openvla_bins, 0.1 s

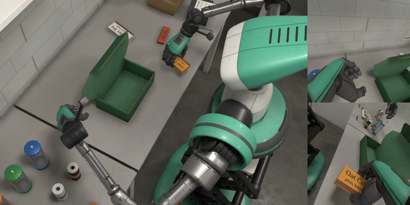R 103 -189 1561, -5 51 86, -72 58 -39, 51, tips 15 12 124, 21 78 125, 4 79 125, -12 79 122, -28 90 109. L -259 35 1219, 31 -5 95, 89 37 -27, 30, tips 15 -24 124, 21 -69 125, 4 -69 125, -12 -70 122, -28 -72 109. Base. Camera 1321, 6 -52 -85

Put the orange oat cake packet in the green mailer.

124 137 120 127 135 140 98 128 128 128 128 128 128 128 128 128 128 128 128 128 128 128 128 128 128 128 128 128 81 128 128 128 128 128 128 128 128 128 128 128 128 128 128 128 128 128 128
